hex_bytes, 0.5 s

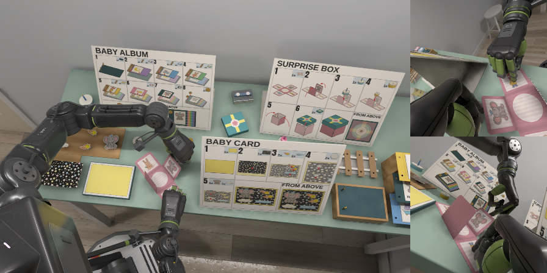R -120 1137 295, -1 86 51, 12 -51 85, 0, tips 21 44 80, 18 45 124, 6 44 75, -10 40 66, -22 38 59. L -94 1083 403, -10 99 4, -78 -11 62, 0, tips 21 -44 80, 17 -50 125, 6 -44 74, -10 -40 66, -22 -39 59. Base. Camera 1147, 0 91 42, 100 0 0

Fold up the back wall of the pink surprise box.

800800800800800800FFF80080080080080F80D800800800800800800800800800AA89177817FB80E79DFFF80080080080380C7FC800800800800800800800800800800800800
